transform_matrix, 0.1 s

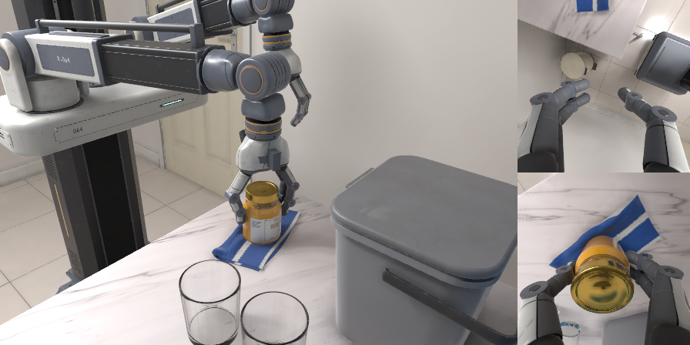R 694 -97 965, 0 0 -100, 34 94 0, 62, tips 0 -43 145, 12 36 147, -12 37 147. L 573 110 1054, 15 0 -99, -95 -29 -14, 40, tips 0 29 146, 12 -28 146, -12 -27 146. Camera 1104 -567 1373, -59 66 -47, 74 67 1
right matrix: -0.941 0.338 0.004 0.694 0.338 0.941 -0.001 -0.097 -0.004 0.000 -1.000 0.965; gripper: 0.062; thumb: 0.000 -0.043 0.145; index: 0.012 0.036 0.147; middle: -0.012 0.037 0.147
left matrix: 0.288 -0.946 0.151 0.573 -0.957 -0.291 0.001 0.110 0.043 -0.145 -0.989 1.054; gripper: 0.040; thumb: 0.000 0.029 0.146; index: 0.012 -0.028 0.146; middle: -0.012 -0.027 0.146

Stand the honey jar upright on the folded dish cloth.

right matrix: -0.941 0.338 0.003 0.694 0.338 0.941 -0.001 -0.097 -0.003 0.000 -1.000 0.964; gripper: 0.066; thumb: 0.000 -0.045 0.145; index: 0.012 0.039 0.147; middle: -0.012 0.039 0.147
left matrix: 0.288 -0.946 0.151 0.574 -0.957 -0.291 0.001 0.110 0.043 -0.145 -0.989 1.054
